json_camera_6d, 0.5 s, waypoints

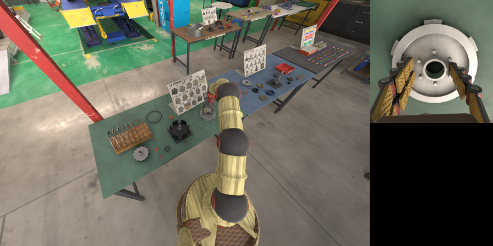R 217 -98 1178, 0 59 81, 99 12 -8, 62. Base. Camera 927, 0 -59 -81
{"arm": {"position": [0.217, -0.098, 1.178], "rotation": [0.145, -0.799, 0.584, 0.989, 0.118, -0.084], "gripper": 0.062}, "base": [0.000, 0.000, 0.000]}

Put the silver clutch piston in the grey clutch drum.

{"arm": {"position": [0.217, -0.098, 1.178], "rotation": [0.145, -0.798, 0.586, 0.989, 0.118, -0.084], "gripper": 0.040}, "base": [0.000, 0.000, 0.000]}
